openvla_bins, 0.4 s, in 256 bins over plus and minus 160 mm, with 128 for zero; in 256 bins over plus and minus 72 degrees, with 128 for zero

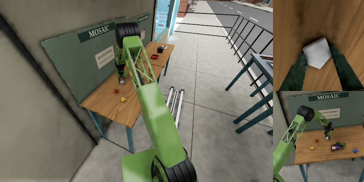R -166 -104 1182, 0 72 70, 99 -9 9, 46. Base. Head -14 44. Camera 1610, 0 -72 -70

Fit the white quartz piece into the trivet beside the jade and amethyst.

139 105 109 128 126 126 103 128 128 128 128 128
